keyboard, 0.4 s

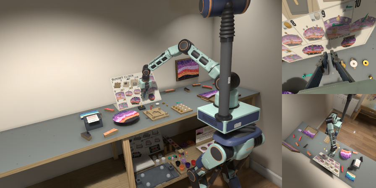R -36 562 1551, -17 91 38, 92 0 40, 14. Base. Camera 648, -3 33 94, 99 11 0

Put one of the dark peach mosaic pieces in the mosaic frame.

B 0 41 0.0
